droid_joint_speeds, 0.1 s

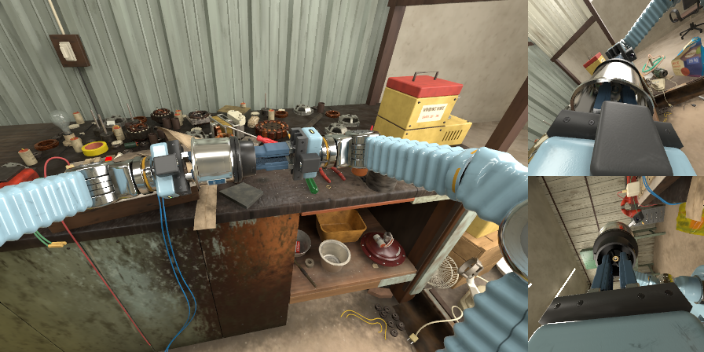R joints 14 6 16 103 70 82 162, 444 -72 191, 0 100 0, 2 0 -100, 17. L joints 7 6 20 110 80 67 -158, 443 -10 193, 7 -100 6, -70 -10 -71, 20. Torso joints 255. Camera 60 -16 417, 81 -15 -57, -18 -98 0

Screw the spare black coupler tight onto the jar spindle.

[0.00, 0.00, 0.00, 0.00, 0.00, 0.00, 0.00, 0.82, 0.00, 0.00, 0.00, 0.00, 0.00, 0.00, 0.00, 0.89, 0.000]
